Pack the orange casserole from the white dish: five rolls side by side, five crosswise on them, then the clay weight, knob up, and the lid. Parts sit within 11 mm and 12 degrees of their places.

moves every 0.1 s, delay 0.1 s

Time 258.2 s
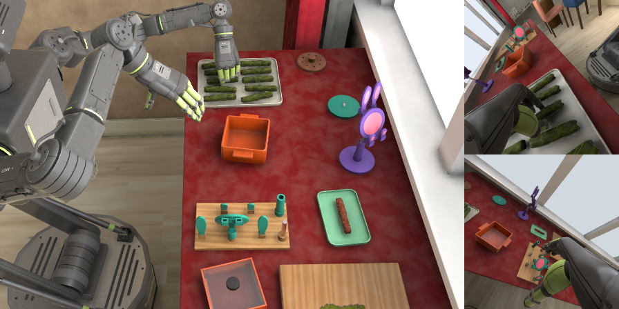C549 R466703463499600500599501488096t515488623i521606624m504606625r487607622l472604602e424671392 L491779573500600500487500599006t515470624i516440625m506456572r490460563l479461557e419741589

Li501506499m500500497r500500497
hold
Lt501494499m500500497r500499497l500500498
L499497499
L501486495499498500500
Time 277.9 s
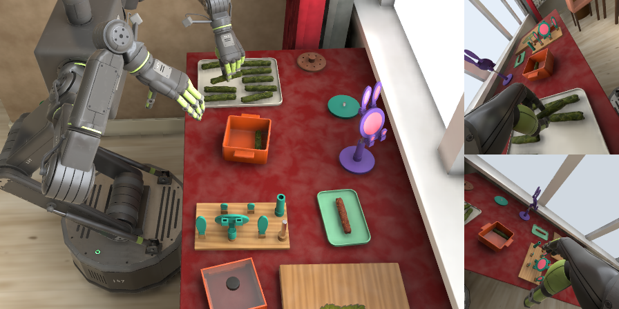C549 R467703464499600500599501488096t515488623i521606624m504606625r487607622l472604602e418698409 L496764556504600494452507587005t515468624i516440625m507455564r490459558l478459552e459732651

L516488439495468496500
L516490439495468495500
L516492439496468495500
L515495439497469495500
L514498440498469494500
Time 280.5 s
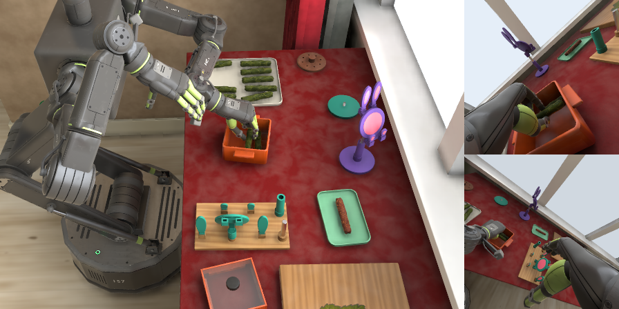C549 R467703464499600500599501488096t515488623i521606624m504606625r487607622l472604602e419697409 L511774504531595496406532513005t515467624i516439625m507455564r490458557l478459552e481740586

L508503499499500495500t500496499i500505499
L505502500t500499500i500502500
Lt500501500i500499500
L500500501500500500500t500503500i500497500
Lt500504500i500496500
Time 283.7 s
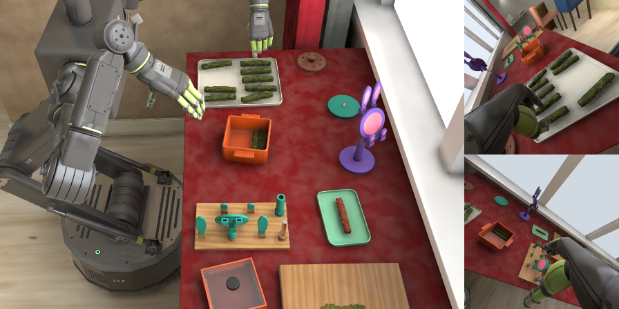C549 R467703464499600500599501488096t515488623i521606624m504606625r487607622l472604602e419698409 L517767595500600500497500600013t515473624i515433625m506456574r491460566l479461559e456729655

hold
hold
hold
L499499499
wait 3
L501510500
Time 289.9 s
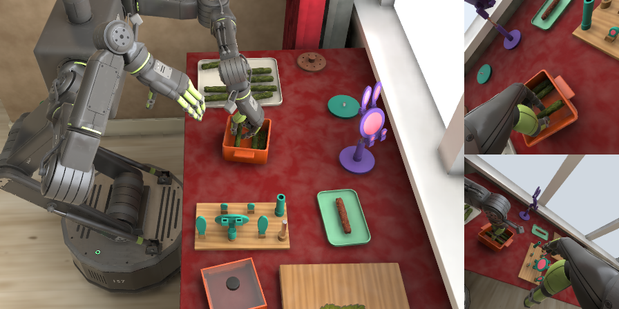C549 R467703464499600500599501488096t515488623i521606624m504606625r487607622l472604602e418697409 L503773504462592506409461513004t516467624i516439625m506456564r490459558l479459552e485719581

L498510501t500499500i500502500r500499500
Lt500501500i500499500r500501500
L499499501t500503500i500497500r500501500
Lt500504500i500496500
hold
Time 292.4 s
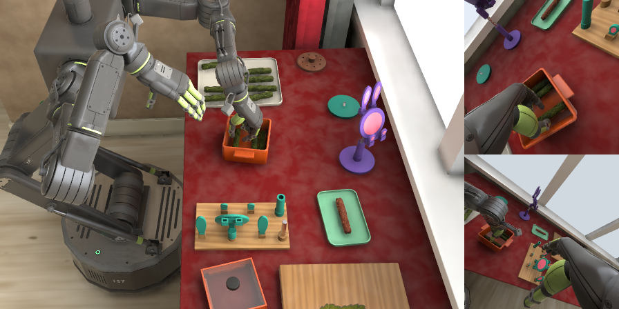C549 R467703464499600500599501488096t515488623i521606624m504606625r487607622l472604602e418697408 L504767505469595505406469515012t515472624i515434625m506456565r490459559l478460553e486713585

L493472541497516488500m500500502r500502503l500501505e501484552
L488491556497521493500m500500502r500500502e496497569
L485503562498523496500m500500502r500500502
L485505562499524497500r500500502l501500502
L484507561499524498500m500500502r500500502
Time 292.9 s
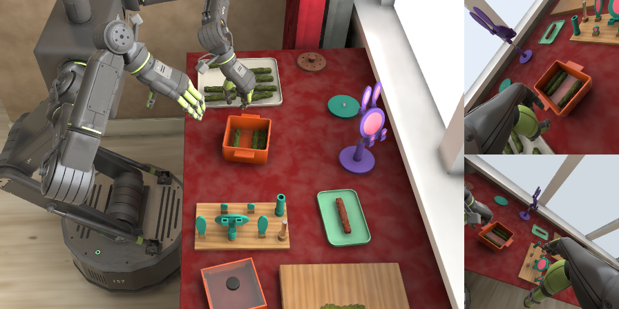C549 R467703464499600500599501488096t515488623i521606624m504606625r487607622l472604602e418697409 L500759531489599506413487548012t515473624i515433625m507457570r490460563l478461559e481711622

L484507559498523498500m500500502
L485507559497523498500m500500502r500499501e455508566
L486507560497523498500m500500502r500499501e447504562
L485507560497523498500m500500502
L486508560497523498500m500499502
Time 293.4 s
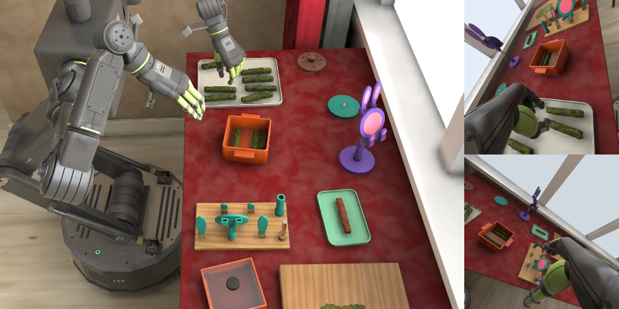C549 R467703464499600500599501488096t515488623i521606624m504606625r487607622l472604602e418697408 L492763564496600505442494581012t515473624i515433625m507457573r491460566l479461560e455716657

L487508559497522498500
L488507555497521498500
L490505543498517499500
L494503528499511500500
L497501514500506500500
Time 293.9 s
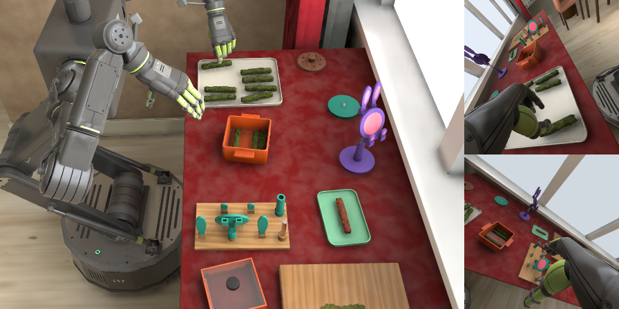C549 R467703464499600500599501488096t515488623i521606624m504606625r487607622l472604602e418697408 L486767591500600500474500597013t515473624i515433625m507456574r491460566l479461560e431716670

L499500505
hold
hold
hold
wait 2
L501500499
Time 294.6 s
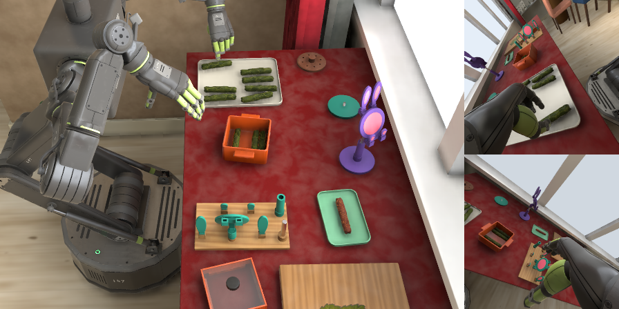C549 R467703464499600500599501488096t515488623i521606624m504606625r487607622l472604602e418697408 L486767593500600500477500597013t515473624i515433625m507456574r491460566l479461560e430716670

hold
hold
hold
L499511500
L498522499
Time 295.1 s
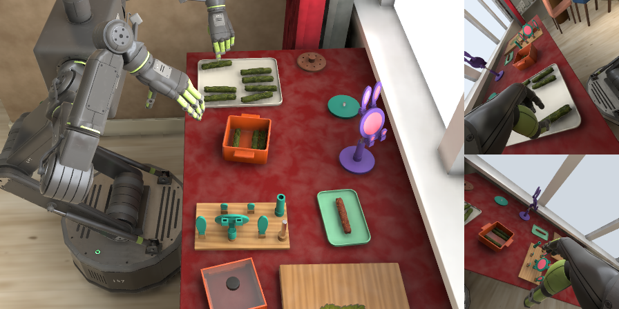C549 R467703464499600500599501488096t515488623i521606624m504606625r487607622l472604602e418697408 L486769593500600500477500597013t515473624i515433625m507456574r491460566l479461560e430717670

L499523499
L500518500
L500510500
hold
hold
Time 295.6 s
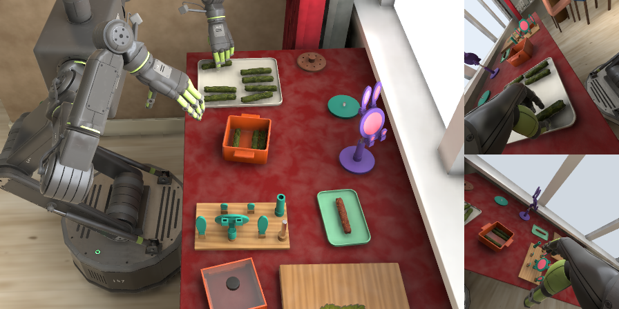C549 R467703464499600500599501488096t515488623i521606624m504606625r487607622l472604602e418697408 L486777593500600500477500597013t515473624i515433625m507456574r491460566l479461560e431719670

L499499500t500496500i500503500
hold
Lt500496500i500503500
Lt500496500i500503500
Li500504500
Lt500499500i500501500
Lt500495498i501505498m500500498r499500498l500499498
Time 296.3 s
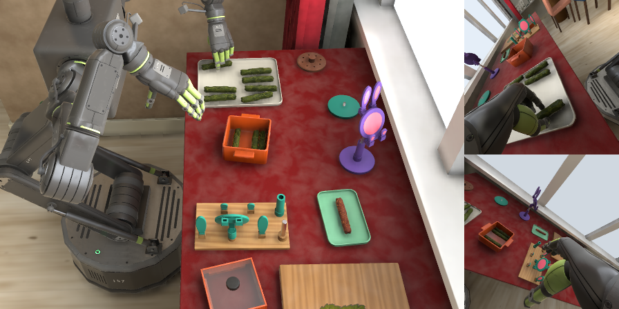C549 R467703464499600500599501488096t515488623i521606624m504606625r487607622l472604602e418697408 L485777593500600500477500597007t515469625i515436626m507456574r491460566l479461560e431719670

Lt500494498i501506498m500500497r499500497l500500497
Lt500492498i501507498m500500497
Lm500500497r500500497l501500497
Lm500500497r500500497
Lm500500497l501499498
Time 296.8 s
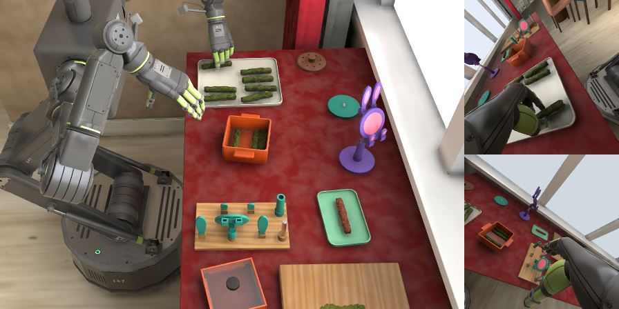C549 R467703464499600500599501488096t515488623i521606624m504606625r487607622l472604602e418697408 L485777593500600500477500597004t515467624i516438625m507456570r490460561l479461556e431719670

Lm500500497r500499497l500500498
L500497499
L501486496500499500500t501494499m500500497r500499498l500499498
L503475489500496500500
L508475470501488500500e523495492
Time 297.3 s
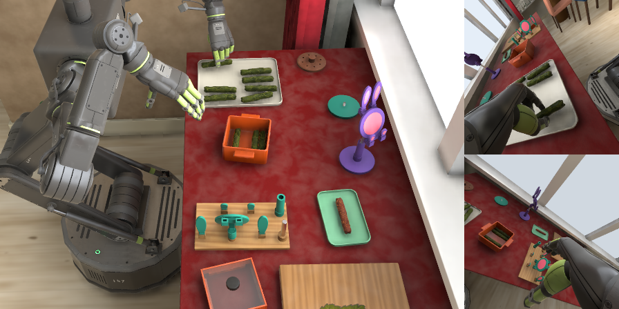C549 R467703464499600500599501488096t515488623i521606624m504606625r487607622l472604602e418697408 L486772591500600500475500597004t515466624i516438625m507456566r490459558l479460553e432718669

L512480451502481501500m500499499r500499499l500499499e544496481
L515483442502478501500e555496473
L516485440501477501500
L515486441501477501500
L515487441501476501500
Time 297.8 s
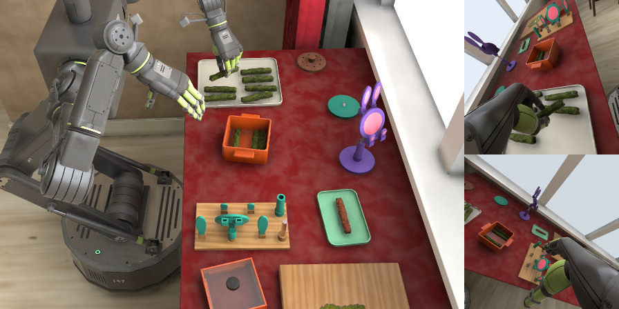C549 R467703464499600500599501488096t515488623i521606624m504606625r487607622l472604602e418697408 L494763561498600504440496580004t515466624i516438625m507455565r490458557l478459552e461716653

L515490441501476501500
L514491440501477501500
L514493440501477502500e537490429
L514495441500476502500
L514497441500476501500
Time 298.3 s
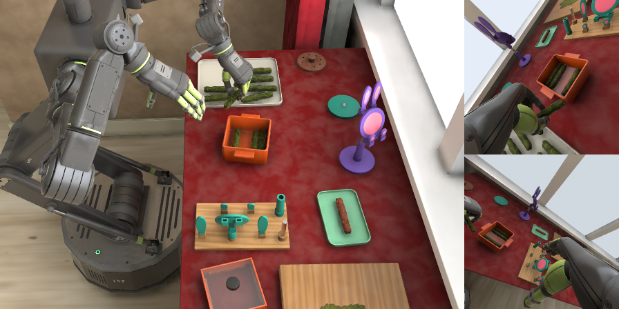C549 R467703464499600500599501488096t515488623i521606624m504606625r487607622l472604602e418697408 L502759528493600504411492545004t515466624i516438625m507455565r490458557l478459552e483712615

L514498442500477501500
L512500450500480501500
L509501462500485501500
L504500480500491501500
L501499494
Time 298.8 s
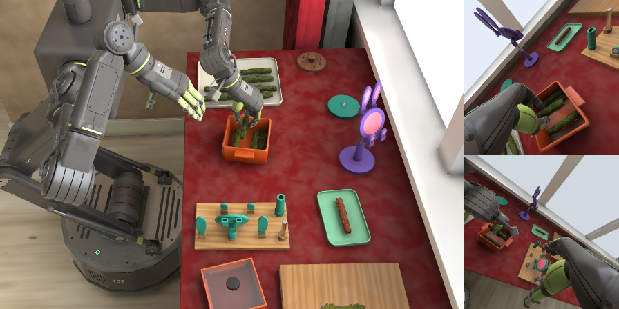C549 R467703463499600500599501488096t515488623i521606624m504606625r487607622l472604602e418697409 L508759504489599502402489514004t515466624i516438625m507455565r490458557l478459552e486711584

hold
hold
hold
hold
hold
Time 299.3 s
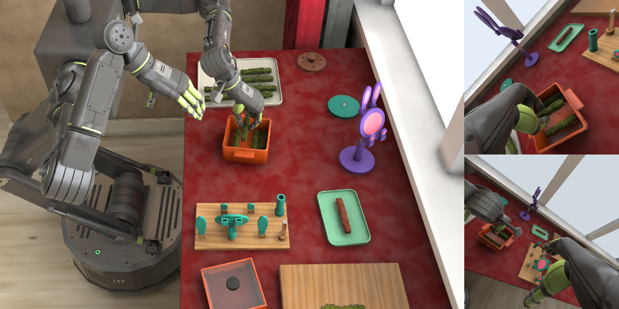C549 R467703464499600500599501488096t515488623i521606624m504606625r487607622l472604602e418697409 L508759503489599502402489514004t515466624i516438625m507455565r490458557l478459552e486712584

hold
L498498502
hold
hold
hold
L499511501e500503500
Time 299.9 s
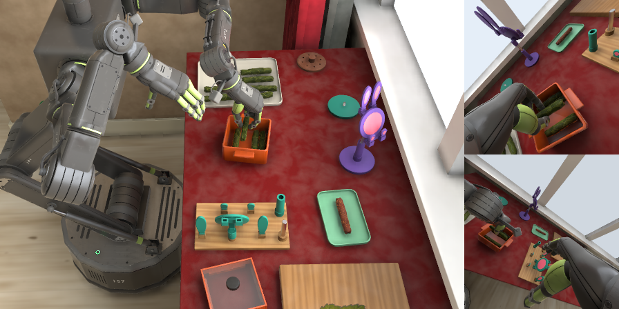C549 R467703464499600500599501488096t515488623i521606624m504606625r487607622l472604602e418697409 L508759504489599502402489514004t515466624i516438625m507455565r490458557l478459552e486711584

L499524502e501509500
L498530502500500501500
L497530502500500502500
L496521501501500507500
L494511502501500513500
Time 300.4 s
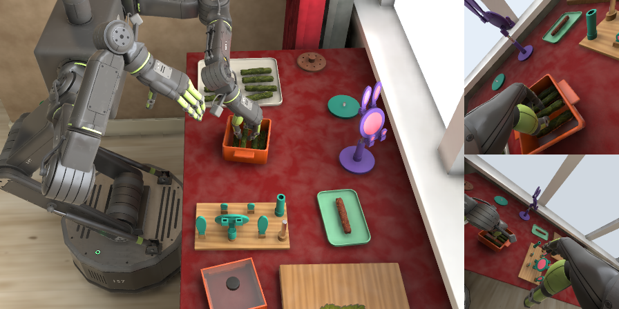C549 R467703464499600500599501488096t515488623i521606624m504606625r487607622l472604602e418697409 L507774504484599503402484514004t515466624i516438625m507455565r490458557l478459552e485719584

L492505502502500515500
L492503502502500515500t501496498i500504499
L494501501501500510500t500499500i500501500
Lt500501500i500499500
Lt500503500i500497500
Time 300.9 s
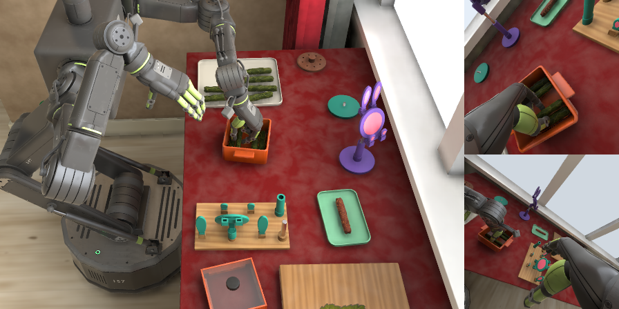C549 R467703464499600500599501488096t515488623i521606624m504606625r487607622l472604602e418697409 L504775504464593505408464513006t515467624i515437625m507455565r490458557l478459552e485721582

Lt500504500i500496500
Lt500503500
Li500501500
hold
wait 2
L501482501500500496500
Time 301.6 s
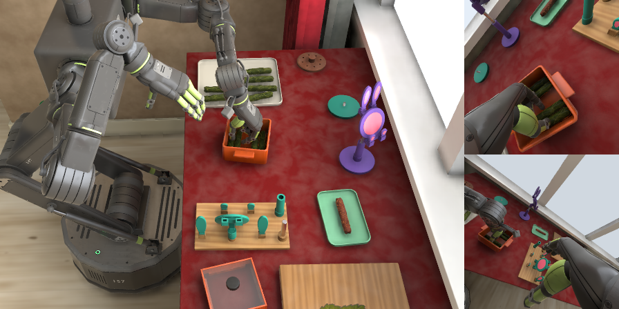C549 R467703464499600500599501488096t515488623i521606624m504606625r487607622l472604602e418697409 L504775505464593505408464513010t515470624i515435625m507455565r490458557l478459552e485721582

L503465503499501492500e502477503
L505458514497507488500t500503500i500499500m500500502r500501502l500501502
L507461529497514486500m499499504r500501504l500500503
L508478546497522489500i500498500m499501506l500500504
L508496559497528494500m500500504l500500503
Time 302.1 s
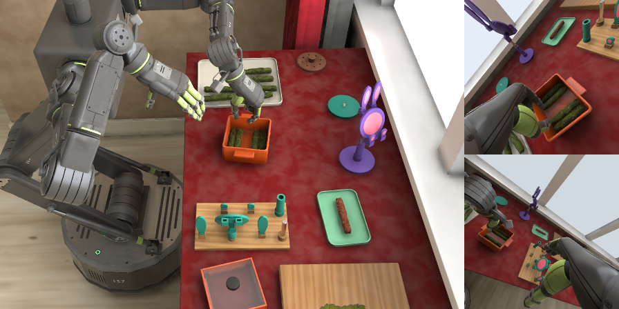C549 R467703464499600500599501488096t515488623i521606624m504606625r487607622l472604602e418697409 L508758516485599506407484534013t515473624i516434625m506455568r490459561l478459555e486711600

L508505564498530496500m500500502r500500502e485509577
L507507563498530497500m500500502r500500502l500500502e477510573
L507508561497529497500m500500502r500500502e472512564
L507509561497529497500m500500502r500500502l500500501e468513557
L507508562497530498500m500500502r500500502e466511550
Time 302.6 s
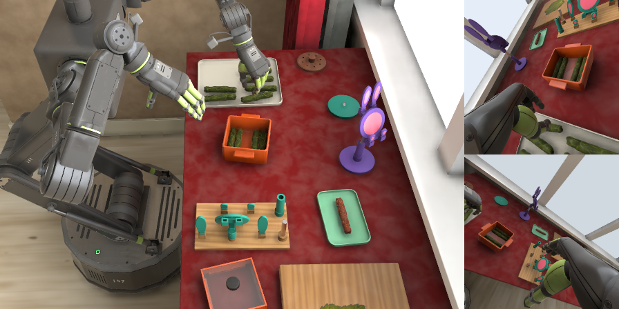C549 R467703464499600500599501488096t515488623i521606624m504606625r487607622l472604602e418697408 L513762550495600506439492579014t515473624i516433625m506456572r490459564l478459558e473718638

L508508562497529498500l501501501
L508508561497529498500r500501502l501502502
L508508558497528498500m500501501
L506506545497522499500
L503504530498516500500
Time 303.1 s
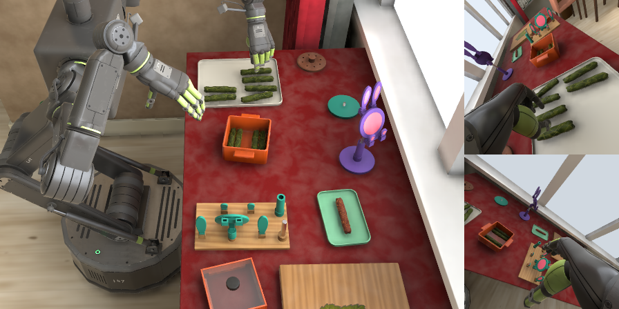C549 R467703464499600500599501488096t515488623i521606624m504606625r487607622l472604602e418697408 L518767581500600500484500599013t515473624i516433625m506457574r490460566l479461560e460723653

L501501515499509500500
L500499505
hold
L499500500
hold
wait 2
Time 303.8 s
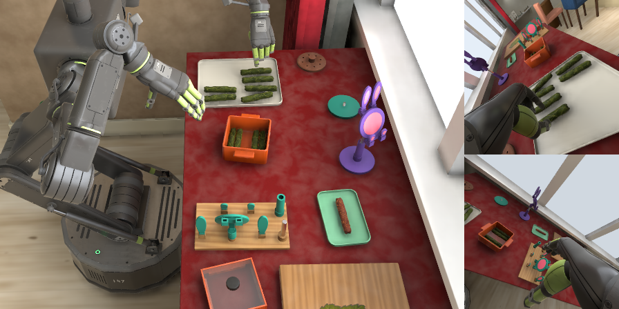C549 R467703464499600500599501488096t515488623i521606624m504606625r487607622l472604602e418697408 L518767585500600500492500600013t515473624i516433625m506457574r490460566l479461560e459724653

hold
hold
hold
L499499499
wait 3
L500510499500499500500
L500521498501498500500e500505499
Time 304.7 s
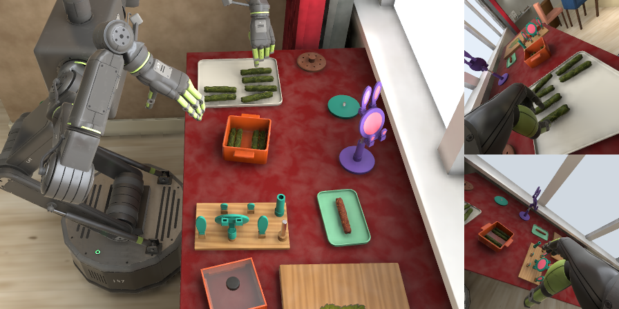C549 R467703464499600500599501488096t515488623i521606624m504606625r487607622l472604602e418697408 L518769584500600500491500600013t515473624i516433625m506457574r490460566l479461560e459725653

L499523499501498500500e500505499
L499517500
L499510500
hold
hold
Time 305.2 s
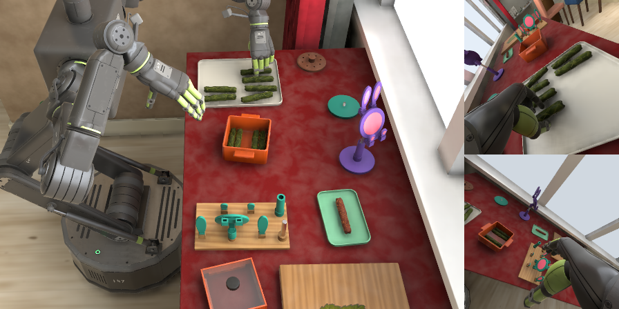C549 R467703464499600500599501488096t515488623i521606624m504606625r487607622l472604602e418697408 L518777584500600500489500599013t515473624i516433625m506457574r490460566l479461560e459727652

Lt500495500i500503500
hold
Li500503500
Lt500496500i500504500
Lt500499500
Lt500498499i500501499
Lt500494498i500505498m500500498r500500498l500499498
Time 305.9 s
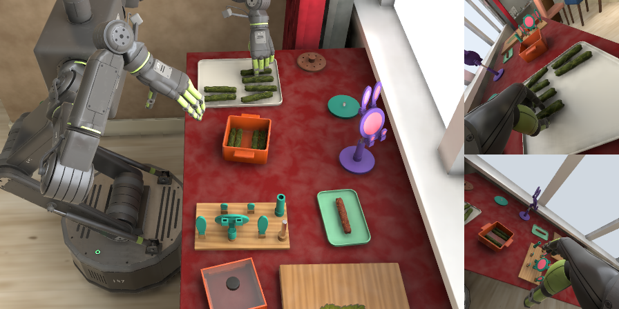C549 R467703464499600500599501488096t515488623i521606624m504606625r487607622l472604602e418697408 L518777584500600500489500599007t515469625i515437626m506457574r490460566l479461560e459727652

Lt501493498m500500497r500500497l501500497
Li501505499m500500497l501500497
Lm500500497r500500497l501500497
Lt500495499i501505499m500500497r500500497
Lm500500497r500500497l500500498
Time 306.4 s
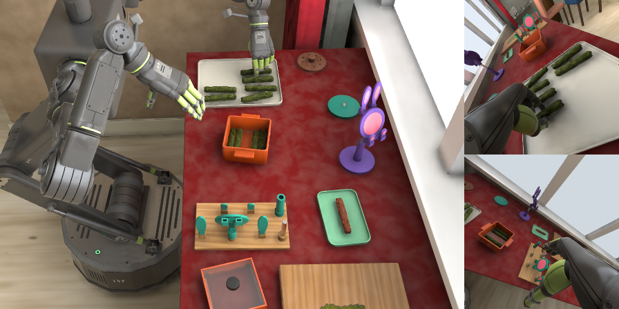C549 R467703464499600500599501488096t515488623i521606624m504606625r487607622l472604602e418697408 L518777584500600500489500599005t515467624i516437625m507457570r490460562l479461556e459727652

Lt500495499m500500497r500500497l500500498
L499497499
L499485495499498500500t500494499i500505499m500500497r500499498l500499498
L498473488499494500500
L496473469500485500500
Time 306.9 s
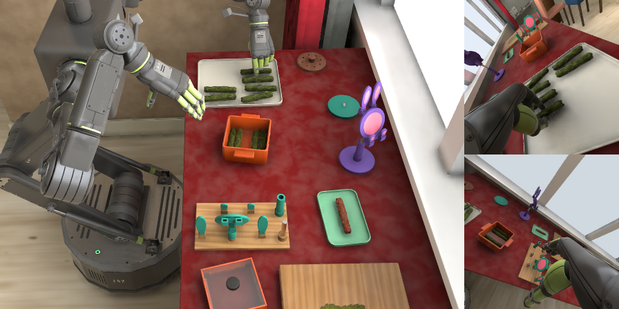C549 R467703464499600500599501488096t515488623i521606624m504606625r487607622l472604602e418697408 L518773582500600500487500599004t515466624i515438625m507456566r491460559l479460553e459725653

L494479449501476500500t501494498i501507498m500499499r499499499l500499499
L493483440500472500500e521486481
L493484439500471500500
L492486439500471500500
L492488438499470500500
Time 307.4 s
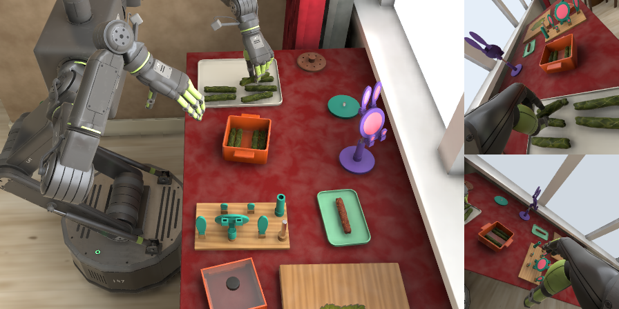C549 R467703464499600500599501488096t515488623i521606624m504606625r487607622l472604602e418697408 L515763554500600501444499583004t515466624i515438625m507456564r490459558l478459552e472718640

L493490438499470500500
L493491438500469500500
L493494438500469499500
L492497438499470499500
L493499446499474500500e508493426
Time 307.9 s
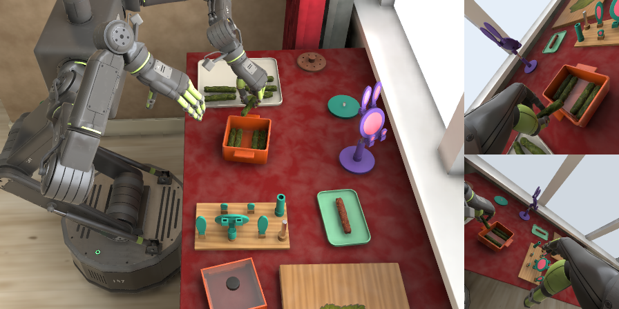C549 R467703464499600500599501488096t515488623i521606624m504606625r487607622l472604602e418697408 L511759519500600501408500540004t515466624i515438625m507455564r490459558l478459552e486716602

Re501502500 L493500457500479500500e500494438
L496500476500487500500
L498499492
hold
L499499502499500499500
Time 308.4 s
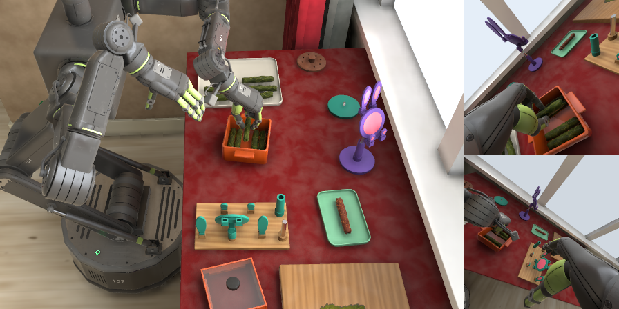C549 R467703464499600500599501488096t515488623i521606624m504606625r487607622l472604602e419697409 L509759503500600501401499514004t515466624i515438625m507455564r490459558l478459552e486714584

L499499501
L499499500500500500500
hold
L499500501
L499508501
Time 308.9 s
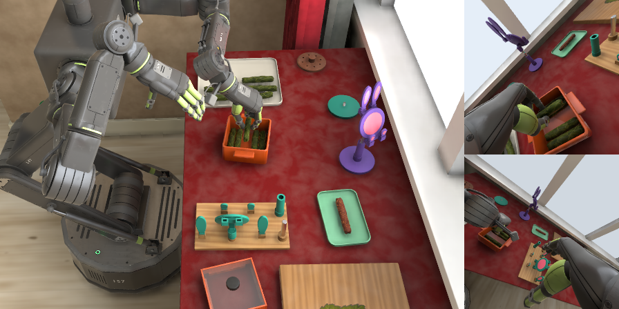C549 R467703464499600500599501488096t515488623i521606624m504606625r487607622l472604602e419697409 L509759503500600500401500514004t515466624i515438625m507455564r490459558l478459552e486714584

L500517501
L500523500
L499524500
L499520500
L499514500t500495499i501505499r500499500
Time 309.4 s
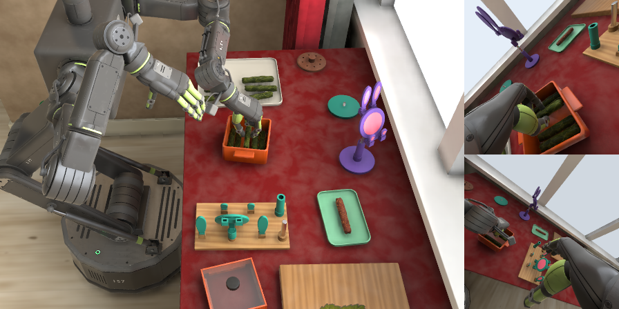C549 R467703464499600500599501488096t515488623i521606624m504606625r487607622l472604602e419697409 L509770503500600500401500514004t515466624i515438625m507455564r490459558l478459552e485721584

L499507501t500498500i500502500
L499501501t500501500i500499500r500501500
Lt500503500i500497500r500501500
Lt500504500i500495500
hold
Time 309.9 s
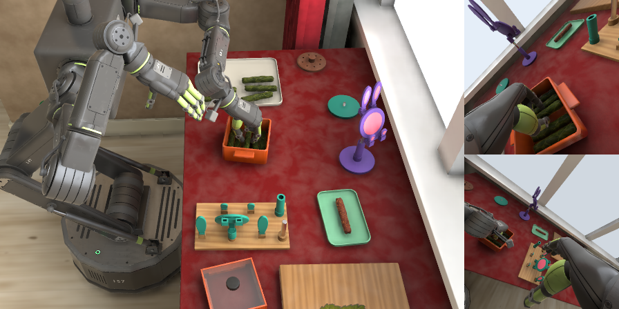C549 R467703464499600500599501488096t515488623i521606624m504606625r487607622l472604602e419697409 L509773503500600500401500514007t515468624i516436625m507455564r490459558l478459552e485723584

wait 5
Li499498500
hold
hold
hold
Li500499500
